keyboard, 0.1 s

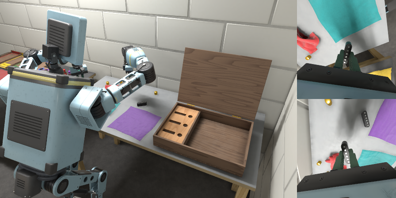R -152 735 1342, 0 100 1, -2 1 -100, 17. L -500 739 1322, 0 100 0, -91 0 -41, 17. Base. Camera 891, -2 56 83, 100 3 0

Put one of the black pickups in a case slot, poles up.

R> x17 L> x17 B 0 -10 -0.7
